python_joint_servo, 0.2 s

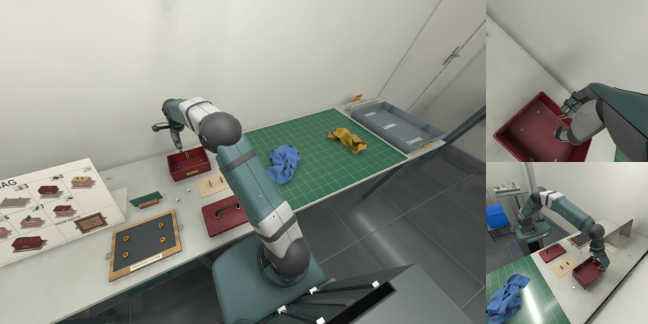R joints -17 43 68 49 14, 679 210 141, -32 5 -95, 95 9 -31, 30, tips 15 24 124, 24 70 125, 6 69 125. Torso joints 563. Base. Head -23 49. Camera 12 143 712, 60 -25 -76, -39 -92 0
arm.servo_j([-0.292, 0.756, 1.193, 0.855, 0.238])
arm.gripper.move(0.030)
arm.move_thumb(0.015, 0.024, 0.124)
arm.move_index(0.024, 0.070, 0.125)
arm.move_middle(0.006, 0.069, 0.125)
torso.move(0.563)
base.move(0.000, 0.000, 0.000)
head.move(-0.397, 0.859)

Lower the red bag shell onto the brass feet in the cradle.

arm.servo_j([-0.258, 0.896, 0.964, 0.973, 0.203])
